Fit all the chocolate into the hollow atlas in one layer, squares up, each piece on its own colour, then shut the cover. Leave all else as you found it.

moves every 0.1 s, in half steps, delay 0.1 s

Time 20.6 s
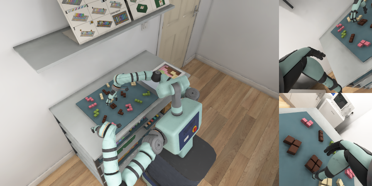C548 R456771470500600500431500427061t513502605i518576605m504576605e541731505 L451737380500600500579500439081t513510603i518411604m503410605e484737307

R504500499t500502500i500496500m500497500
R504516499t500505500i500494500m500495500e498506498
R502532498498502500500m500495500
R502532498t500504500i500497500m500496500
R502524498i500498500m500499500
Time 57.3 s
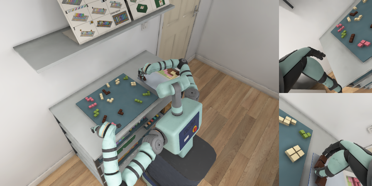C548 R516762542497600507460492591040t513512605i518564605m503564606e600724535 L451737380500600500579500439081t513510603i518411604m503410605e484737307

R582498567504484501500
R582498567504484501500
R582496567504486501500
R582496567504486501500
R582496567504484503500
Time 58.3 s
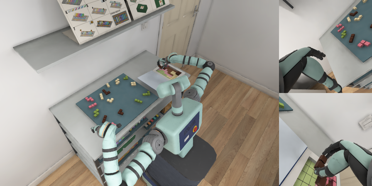C548 R563763581490599512434484573040t513512605i518564605m503564606e645717520 L451737380500600500579500439081t513510603i518411604m503410605e484737308

R575510559506484503500
R564516551504486501500
R545524534502492500500
R523528518502496500500
R511516506t501505500i499498500
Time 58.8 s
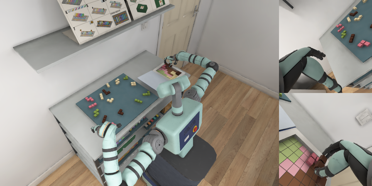C548 R576769591487598513428482567040t513512605i518564605m503564606e648716518 L451737380500600500579500439081t513510603i518411604m503410605e484737308

hold
R501498496
hold
R500498498
R498504498503496496500
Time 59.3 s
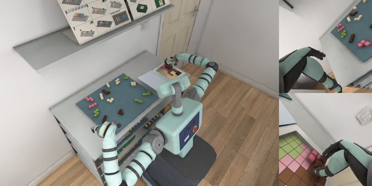C548 R576770591488598513428482567040t514512605i517564605m503564606e648716518 L451737380500600500579500439081t513510603i518411604m503410605e484737308

R496512497505494495500
R498516498505496497500
R500516498502500498500
R500514498
R500510498
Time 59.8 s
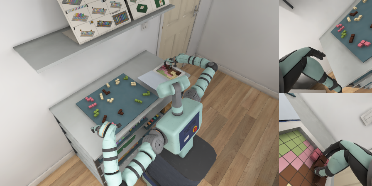C548 R575775591490598516426482565040t514512605i517564605m503564606e647717519 L451737380500600500579500439081t513510603i518411604m503410605e484737308

R500504500500496500500
R500500500500494500500
Rt499505499m500498499
R502496500
hold
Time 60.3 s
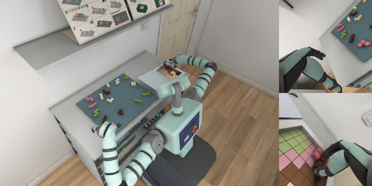C548 R575775591489598515424482563040t514512605i517564605m503564605e647718519 L451737380500600500579500439081t513510603i518411604m503410605e484737308

hold
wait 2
R501498496
R499498496
hold
hold
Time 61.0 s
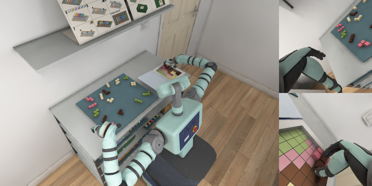C548 R575776591489598515424482563040t513512604i517564605m503564605e647718519 L451737380500600500579500439081t513510603i518411604m503410605e484737308

Rt499503500
Rt500501500i500499500m500499500
Rt500499500i500501500m500501500
Rt500499500i500502500m500502500
Rt500498500i500503500m500503500
Ri500502500m500502500
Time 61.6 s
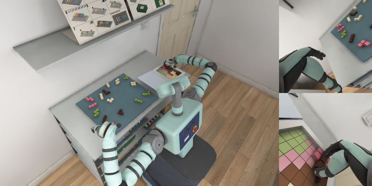C548 R575776591489598515424482563043t513510605i517566605m503565605e647718519 L451737380500600500579500439081t513510603i518411604m503410605e484737308

Rt500501500i500502500m500502500
R500496502t500501500
R497496504
R496496501
hold
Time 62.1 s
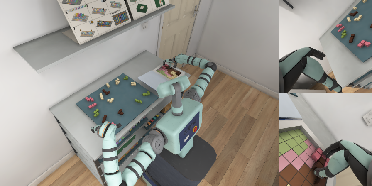C548 R574775592490598515424482563046t513509605i517568605m503568605e646718520 L451737380500600500579500439081t513510603i518411604m503410605e484737308

R505494497t500502500
R507490493
R505484493
R505478495
R505484497
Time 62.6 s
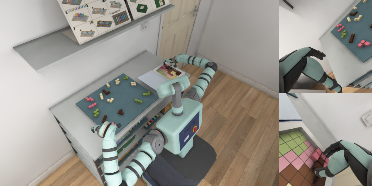C548 R575773591489598515424482563045t513511605i517568605m503568605e647717518 L451737380500600500579500439081t513510603i518411604m503410605e484737308

hold
hold
R492478501
R475460502500498500500t500499500m500501500
R442466506500492500500
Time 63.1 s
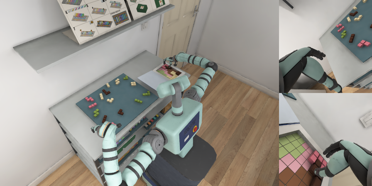C548 R571767591489598515423482562045t513510605i517568605m503568605e646717519 L451737380500600500579500439081t513510603i518411604m503410605e484737308

R411482509498488500500i501501500
R395492509498488500500e429534549
R393494506500486498500t500499500i500501500m500501500
R393492498500482498500i500501500
R394494490500482500500t500498500i500502500m500502500
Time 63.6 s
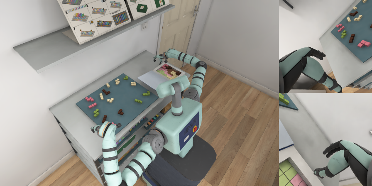C548 R542766593489599511415485550047t513510605i518569605m503569605e627726532 L451737380500600500579500439081t513510603i518411604m503410605e484737308

R395496484500480500500
R396496478498476498500t500498500i500502500m500502500
R397496471498474498500
R401498463498472498500t500498500i500502500m500502500
R404498453498470498500
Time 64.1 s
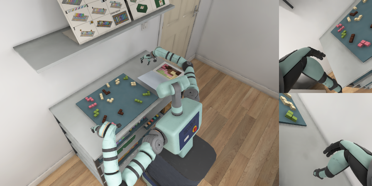C548 R513766586489599506405488528052t513507605i518572605m503572605e602732537 L451737380500600500579500439081t513510603i518411604m503410605e484737308

R408496446500468498500t500497500i500502500m500502500
R415496439500466498500t500498500
R420496432498464498500t500497500i500503500m500503500e416502480
R427496427499464496500i500502500
R434496422499464496500t500497500i500502500m500503500
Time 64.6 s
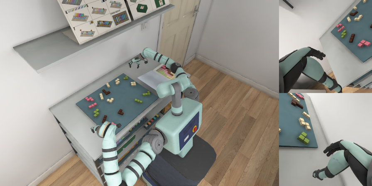C548 R491766570491600502400491498058t513504605i518575606m503575605e579733533 L451737380500600500579500439081t513510603i518411604m503410605e484737307

R443498419499464496500t500498500
R449498418501464496500i500501500
R454496413501462496500
R460498412499462496500
R463500409499464496500
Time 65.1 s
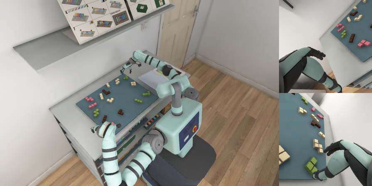C548 R476766547496600499407496462061t513503605i518576606m503576605e562734525 L451737380500600500579500439081t513510603i518411604m503410605e484737307

R467502407501464496500
R474504412503466496500e457496468
R479508419501470496500
R488514441500478498500
R496518463500486498500
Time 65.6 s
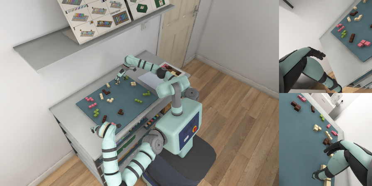C548 R468769524500600500423500436061t513502605i518576606m503576605e553735518 L451737380500600500579500439081t513510603i518411604m503410605e484737307

R501512484
R503502494500498500500
R504498499
hold
B500501500
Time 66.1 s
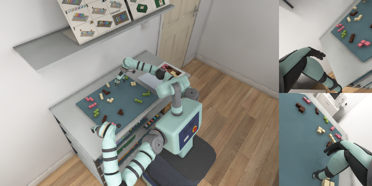C548 R467771523500600500424500435061t513502605i518576606m503576605e551736517 L451737380500600500579500439081t513510603i518411604m503410605e484737307

B503509500
B507523501
R497498495 B511537501
B513546501
B514549501
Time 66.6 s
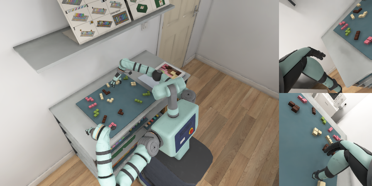C548 R451771513501600500425500434061t513502605i518576606m503576605e538736509 L435737370500600500580500440081t513510603i518411604m503410605e471737299

B513545501
B510535501
B506520501
hold
hold
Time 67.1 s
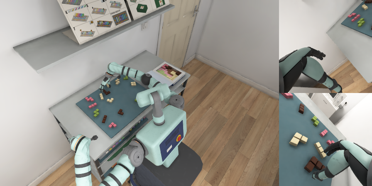C548 R439771506501600500425501434061t513502605i518576606m503576605e524736501 L423737362500600500580500440081t513510603i518411604m503410605e457736291

hold
hold
hold
hold
hold
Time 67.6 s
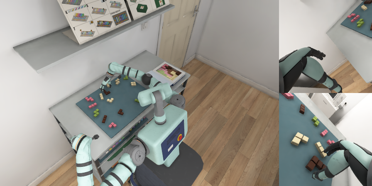C548 R439771506501600500425501434061t513502605i518576606m503576605e524736501 L423737362500600500580500440081t513510603i518411604m503410605e458737291

hold
hold
hold
R503516494t500504500i500496500m501495500
R505534495500498500500
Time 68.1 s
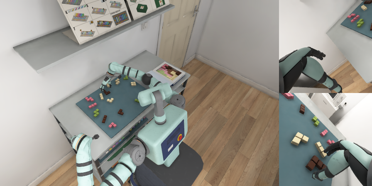C548 R440774506500600500425501434057t513504605i518574606m503574605e524737501 L424737363500600500580500440081t513510603i518411604m503410605e458737291

R507534497t500504500i500496500m500495500
R504524499t500501500i500501500m499500500
R504516499t500504500i500498500m500499500
R504508499t500501500m500498500
Rt500502500i500499500m500499500
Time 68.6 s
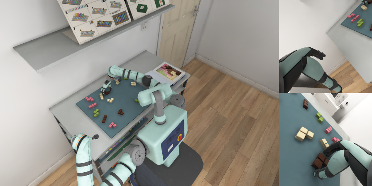C548 R440780506500600500425501434050t513508605i518571606m503570605e525741501 L424737363500600500580500440081t513510603i518411604m503410605e458737291

Rt500504500i500497500m500497500
Rt500502500i500499500m500499500
Rt500504500i500497500m500498500
Rt500503500i500496500m500496500
Rt500504500i500495500m500495500
Rt500504500i500495500m500495500
Rt500499500i500498500m500498500
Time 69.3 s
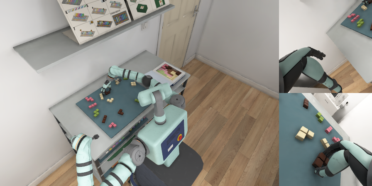C548 R440780506500600500425500434041t513512605i518565606m503565605e525741501 L424737363500600500580500440081t513510603i518411604m503410605e458737291

Rt500504500i500498500
Rt500506499
Rt500507499i500497499
Rm500498499
Ri500496499
hold
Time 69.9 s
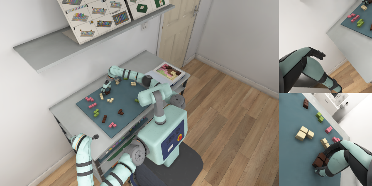C548 R440780506500600500425500434040t513513604i518565605m503565605e525741501 L424737363500600500580500440081t513510603i518411604m503410605e458737291

Rm500498500
hold
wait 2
R506496499
hold
hold
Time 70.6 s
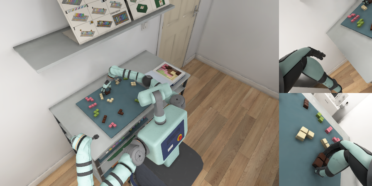C548 R440780506500600500425500434040t513513604i518565605m503565605e525741502 L424737363500600500580500440081t513510603i518411604m503410605e458737291

hold
R506470501500502502500
R509444506500506502500
R520444515500518502500
R530452527498532502500
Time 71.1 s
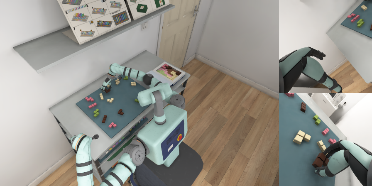C548 R442770508499600500419499442040t513513604i518565605m503565605e529737505 L424737363500600500580500440081t513510603i518411604m503410605e458737291

R535466534497538504500
R535478534497538504500e557484536
R535484532497538504500
R535488532499538504500
R537490535499536504500
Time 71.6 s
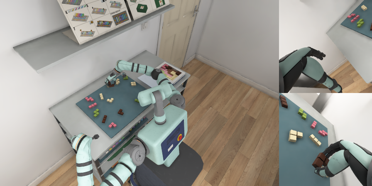C548 R451765518496600500403496475040t513513604i518565605m503565605e546733515 L424737363500600500580500440081t513510603i518411604m503410605e458737291

R539492535499536504500
R539494535500538502500
R539496535500538502500
R539498535499538504500
R539498533499538504500
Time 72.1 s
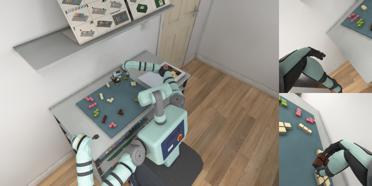C548 R462765527492600501401492512040t513513604i518565605m503565605e560729519 L424737363500600500580500440081t513510603i518411604m503410605e458737291

R539496533502538502500
R541496533502536502500
R543496534502536502500
R543498536502538502500
R543496536502538502500
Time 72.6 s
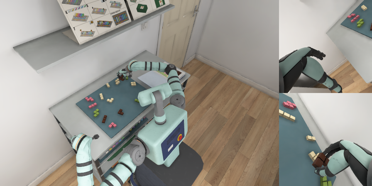C548 R472765536491599505410490543040t513513604i518565605m503565605e571725520 L424737363500600500580500440081t513510603i518411604m503410605e458737291

R545496534502538502500
R545496534502538502500
R545498536502538502500
R547498536504538503500
R549498535504538503500e519488497
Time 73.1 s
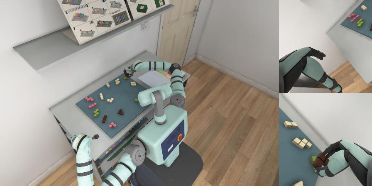C548 R485765547491599511435486574040t513513604i518565605m503565605e579723519 L424737363500600500580500440081t513510603i518411604m503410605e458737291

R551496535504538501500
R551496535504538501500
R553498537502538500500
R554498538502538500500
R556496538504538501500
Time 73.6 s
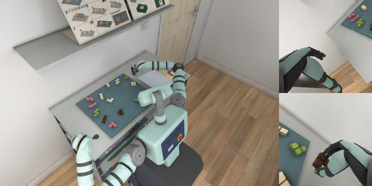C548 R500765558495599516466483593040t513513604i518565605m503565605e584721518 L424737363500600500580500440081t513510603i518411604m503410605e458737291

R558496538504538501500
R562496539504538501500
R564498539504538499500t501505500m500497499
R566498540504538499500
R568498540504538499500
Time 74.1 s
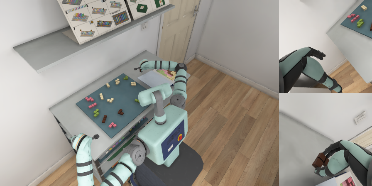C548 R518765569502598520502480598040t513512605i518565605m503565605e589721517 L424737363500600500580500440081t513510603i518411604m503410605e458737291

R570496540504538499500
R576496543504538499500
R580498544504538499500e513498496
R584498545504538499500e513498496
R590496546502538498500e511496496
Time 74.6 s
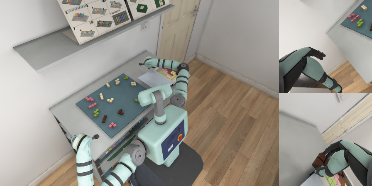C548 R538765580510597521533477591040t513512605i518565605m503565605e594720516 L424737363500600500580500440081t513510603i518411604m503410605e458737291

R596496545502536498500e512502498
R598496545505534497500e514508498
R598500543503532496500e513504496
R595506538502528498500
R586510533502524498500
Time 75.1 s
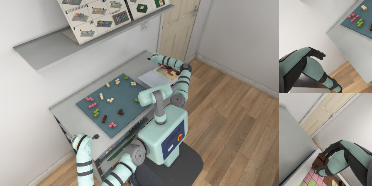C548 R565766592518597519560475576040t513512605i518565605m503565605e598721515 L424737363500600500580500440081t513510603i518411604m503410605e458737291

R561516522502516498500
R534520512502508498500
R515512505
hold
hold
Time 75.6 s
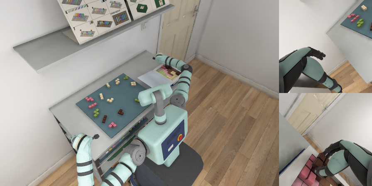C548 R574770596520596518566473571040t513512605i518565605m503565605e599723515 L424737363500600500580500440081t513510603i518411604m503410605e458737291

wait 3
R498498498
hold
R498496498
hold
hold
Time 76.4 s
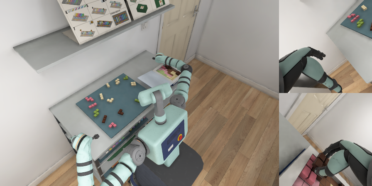C548 R574770596520596518565473571040t513512605i518565605m503565605e599723515 L424737363500600500580500440081t513510603i518411604m503410605e458737291

hold
B496500500
Rt499506499 B483500500
B468501500
B460501500
B461500500
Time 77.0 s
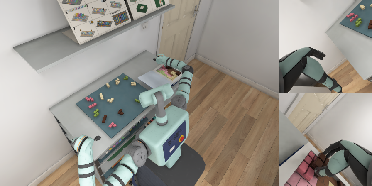C548 R582770588520596518566473571040t513513604i518565605m503565605e609722507 L433737355500600500580500440081t513510603i518411604m503410605e467737282

B472500500
hold
R486510512
hold
hold
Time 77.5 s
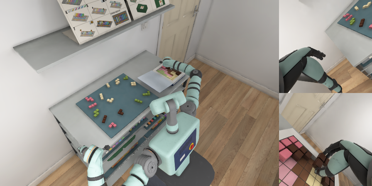C548 R586771584521596518565473571040t513513604i518565605m503565605e612723502 L436737351501600499580499440081t513510603i518411604m503410605e471736278

hold
hold
hold
hold
hold
